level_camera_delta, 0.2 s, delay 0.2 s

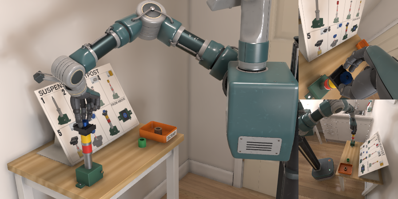R -225 488 1105, 0 100 0, 21 0 98, 34, tips 15 22 124, 24 71 125, 6 71 125, -10 41 63, -21 40 57. Base. Camera 1469, -1 36 93, 100 3 0

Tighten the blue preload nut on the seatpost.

R500501501500399499499t500500500i500500500m500499500r500500502l500500501 B500500500
